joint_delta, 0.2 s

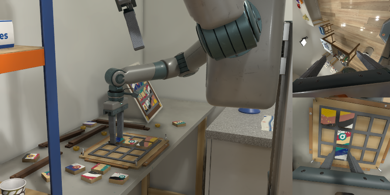R joints 46 53 -64 106 63 -87 57, 531 -332 29, 0 0 -100, 15 99 0, 50. L joints 157 16 -134 132 150 -99 75, 273 261 519, -41 65 -64, -1 -70 -71, 128. Torso joints 874. Base. Camera 35 999 539, 26 -94 -23, -96 -27 1

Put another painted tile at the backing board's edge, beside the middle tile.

R501500500501501499501514 B500500500
